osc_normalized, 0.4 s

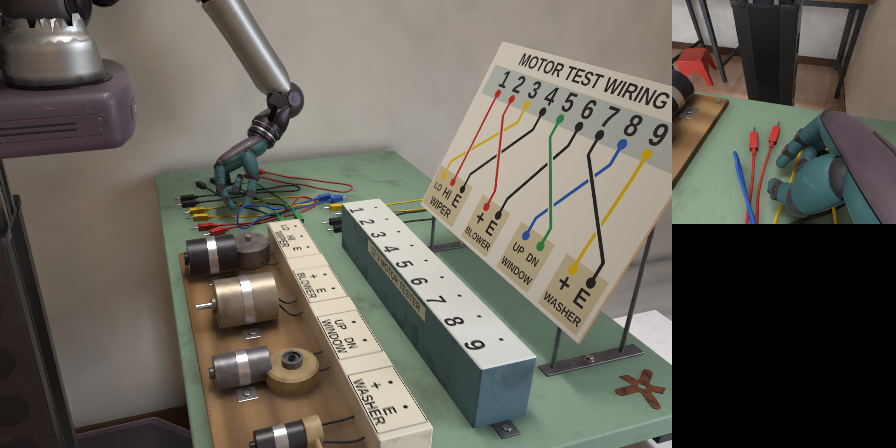R 320 117 36, -7 -57 -82, -99 12 0, 5, tips 15 33 124, 16 61 125, 6 44 74, -10 40 66, -21 39 59. Base. Camera 148 -930 489, 30 85 -43, 94 -33 0

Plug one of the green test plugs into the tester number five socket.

[0.024, -0.047, -0.024, 0.000, 0.000, 0.000, 0.86, -0.001, -0.012, 0.000, -0.001, 0.018, 0.000, 0.000, 0.000, 0.000, 0.000, 0.000, 0.000, 0.000, 0.000, 0.000, 0.000, 0.000, 0.000]
